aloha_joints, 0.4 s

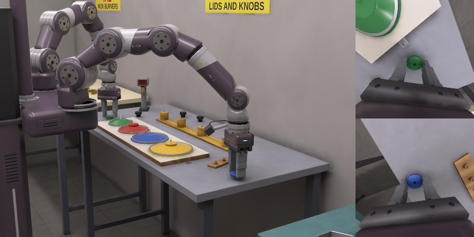R joints 46 53 20 60 0 45 -32, 415 -556 24, 0 -1 -100, 24 97 -1, 41. L joints 24 28 35 94 0 22 17, 397 341 24, 0 0 -100, -66 75 0, 41. Torso joints 623. Base. Camera -443 -1598 512, 51 83 -24, 85 -53 -1
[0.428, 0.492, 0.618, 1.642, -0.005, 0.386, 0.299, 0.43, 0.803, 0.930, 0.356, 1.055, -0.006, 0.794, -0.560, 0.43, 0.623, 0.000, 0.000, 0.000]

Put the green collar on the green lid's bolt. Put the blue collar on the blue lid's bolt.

[0.392, 0.345, 0.572, 1.727, 0.007, 0.495, 0.276, 0.37, 0.732, 0.666, 0.419, 1.276, 0.001, 0.780, -0.514, 0.37, 0.623, 0.000, 0.000, 0.000]
